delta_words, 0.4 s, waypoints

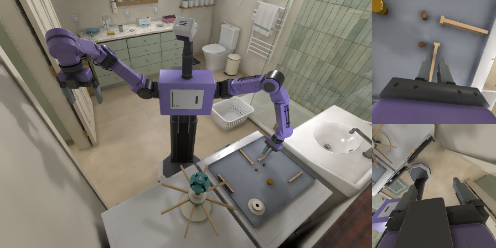R -370 441 567, 0 100 0, -100 0 -4, 94. L 566 962 711, -22 97 -13, -50 0 87, 22. Base. Camera 1022, 3 70 71, 100 -4 0

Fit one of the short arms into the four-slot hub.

R right 0 L left 1 down 38 away 1 tipaway 0 B500500500
